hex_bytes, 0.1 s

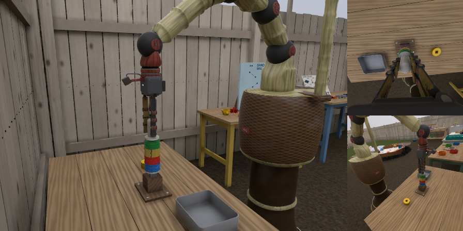R -75 234 821, 0 100 0, -36 0 93, 29. Camera 474, 0 22 97, 100 0 0

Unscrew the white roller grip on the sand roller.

800800800800800800AD7
